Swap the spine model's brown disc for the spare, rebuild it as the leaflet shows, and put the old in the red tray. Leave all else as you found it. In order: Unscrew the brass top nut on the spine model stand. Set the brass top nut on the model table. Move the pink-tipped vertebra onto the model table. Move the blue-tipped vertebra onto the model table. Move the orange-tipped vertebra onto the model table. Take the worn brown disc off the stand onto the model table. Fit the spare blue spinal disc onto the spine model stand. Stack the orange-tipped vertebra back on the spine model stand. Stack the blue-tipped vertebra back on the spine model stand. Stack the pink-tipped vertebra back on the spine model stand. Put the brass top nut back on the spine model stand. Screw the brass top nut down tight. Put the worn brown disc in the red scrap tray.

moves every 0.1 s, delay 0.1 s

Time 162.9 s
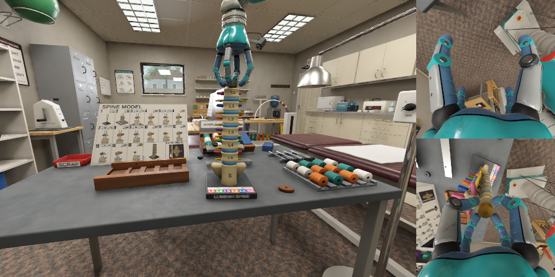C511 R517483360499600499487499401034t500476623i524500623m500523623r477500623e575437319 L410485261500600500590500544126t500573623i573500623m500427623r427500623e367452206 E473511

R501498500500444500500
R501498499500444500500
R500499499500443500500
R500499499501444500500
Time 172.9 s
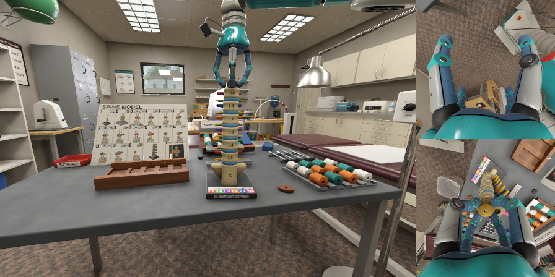C511 R517484360500600499536501593025t500480623i521500623m500518623r482500624e576446323 L410485261500600500590500544126t500573623i573500623m500427623r427500623e367452206 E473511

R500498499500556500500t500518492i478500489m500480490r519500489
R501498500500556500500t500515493i481500490e500493497
R501498500500557500500i481500490
R501498500501556500500t500517491i479500489m500480489r520500488
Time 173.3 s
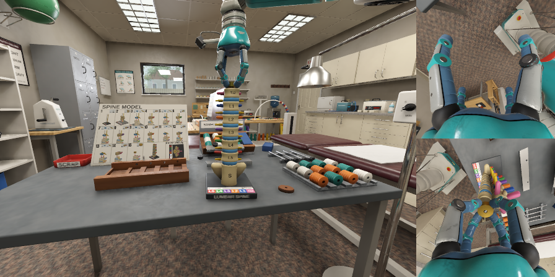C511 R517484360499600499597501525021t500482623i518500623m500517622r483500623e576444322 L410485261500600500590500544126t500573623i573500623m500427623r427500623e367452206 E473511

R501498500500557500500m500479488r521500488
R501498500500556500500e500492496
R501498500500556500500
R501498500500556500500
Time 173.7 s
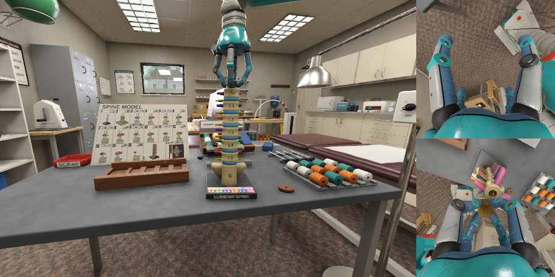C511 R517484360499600499583500444021t500482623i518500623m500517622r483500623e576441321 L410485261500600500590500544126t500573623i573500623m500427623r427500623e367452206 E473511

R501498500500556500500
R501498500500556500500
R502498500500555500500
R502498500500556500500e498491496
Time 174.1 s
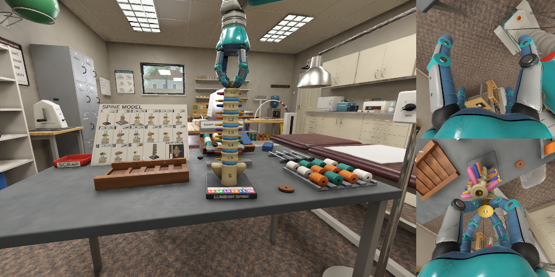C511 R517484360499600499525500403021t500482623i518500623m500517622r483500623e576440320 L410485261500600500590500544126t500573623i573500623m500427623r427500623e367452206 E473511

R502497500500556499500
R502497500500556499500
R502498500500556500500
R502497500501557500500
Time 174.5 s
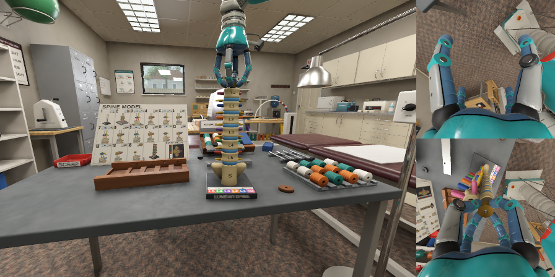C511 R517484360500600499445499417021t500482623i518500623m500517622r483500623e575436318 L410485261500600500590500544126t500573623i573500623m500427623r427500623e367452206 E473511

R502497500500556500500
R502497500500556500500e498491495
R502497500500556500500
R502497499500556500500
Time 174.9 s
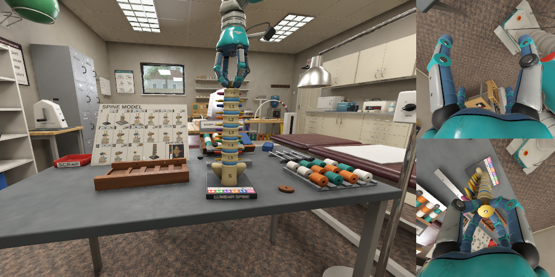C511 R517484360500600499400500496021t500483623i518500623m500517622r483500623e574433317 L410485261500600500590500544126t500573623i573500623m500427623r427500623e367452206 E473511

R502497499500553500500
R502497499501533500500
hold
R502497499500502500500
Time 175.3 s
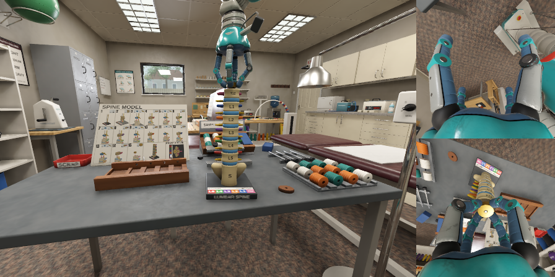C511 R517484360500600500406500535021t500483623i518500623m500517622r483500623e573431315 L410485261500600500590500544126t500573623i573500623m500427623r427500623e367452206 E473511

hold
hold
R502496499
R502495499
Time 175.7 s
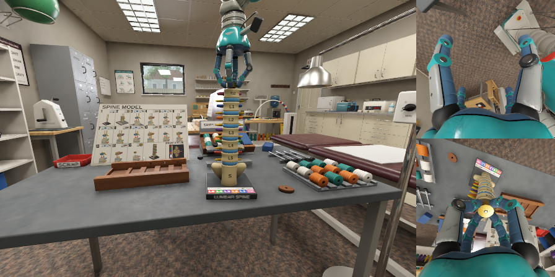C511 R517484360500600499406500535021t500483623i518500623m500517622r483500623e573432315 L410485261500600500590500544126t500573623i573500623m500427623r427500623e367452206 E473511

R502494499
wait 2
R502496499t500508496i488500495m500488495r511500495
R502497499t500499500i499500500m500499500r501500500
Rt500498500i501500500m500501500r499500500
Rt500497500i502500500m500502500r497500500
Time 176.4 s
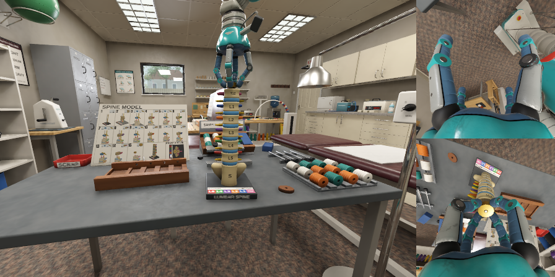C511 R517484360500600500406500535025t500481623i520500624m500519623r482500623e573431315 L410485261500600500590500544126t500573623i573500623m500427623r427500623e367452206 E473511

Rt500497500i503500499m500503499r497500499
R501497499t500493500i507500499m500507499r492500500
R500491499t500485500i515500499m500517499r484500500
R500482499t500481500i519500500m500520500r480500500
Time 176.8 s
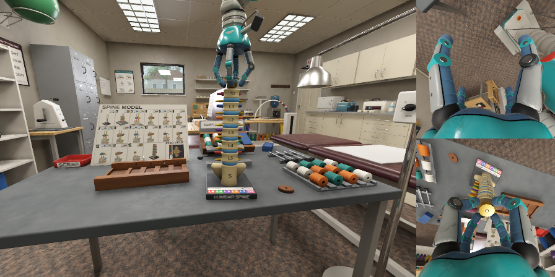C511 R517482360500600499406500535047t500469623i530500623m500530623r471500623e573431315 L410485261500600500590500544126t500573623i573500623m500427623r427500623e367452206 E473511

R500473499r484500500
R504468499500499500500m500508500
R519472499500494500500
R535480499500489500500e525495491
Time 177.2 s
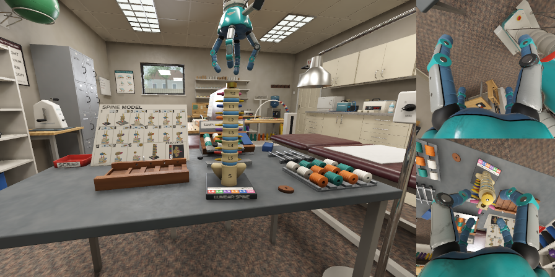C511 R522470360499600500404500529069t500459623i541500623m500541623r459500623e574428313 L410485261500600500590500544126t500573623i573500623m500427623r427500623e367452206 E473511

R547491499500486500500e535499490
R551498499500484500500
R551504499500484499500
R550510499500483499500
